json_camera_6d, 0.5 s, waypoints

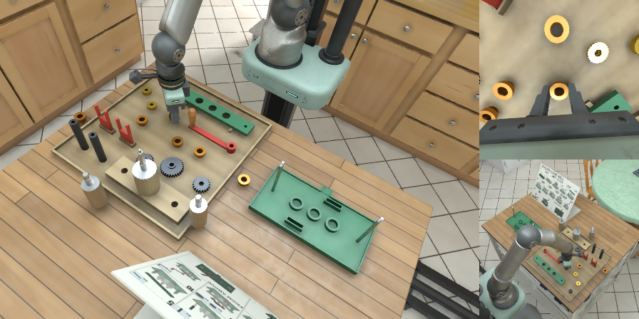R -189 -129 920, -11 58 81, -29 -79 53, 30. Base. Camera 718, 10 -58 -81
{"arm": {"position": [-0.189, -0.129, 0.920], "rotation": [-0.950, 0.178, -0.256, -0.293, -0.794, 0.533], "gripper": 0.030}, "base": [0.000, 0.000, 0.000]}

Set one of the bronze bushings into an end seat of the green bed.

{"arm": {"position": [-0.184, -0.140, 0.901], "rotation": [-0.951, 0.184, -0.249, -0.293, -0.795, 0.530], "gripper": 0.000}, "base": [0.000, 0.000, 0.000]}
